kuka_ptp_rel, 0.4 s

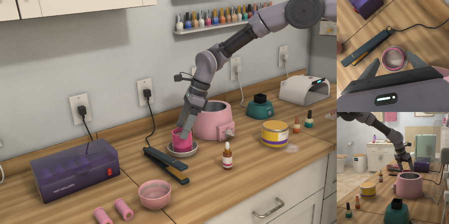R joints 57 83 42 10 41 -55, 466 -576 91, 37 -19 -91, -46 -89 0, 92. Torso joints 272. Camera 1016 261 553, -48 -80 -36, -84 54 -8

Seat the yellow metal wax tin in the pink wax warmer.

PTP_REL {A1 2.02, A2 -11.25, A3 15.33, A4 4.32, A5 -0.79, A6 -11.62}
GRIP(110.0)
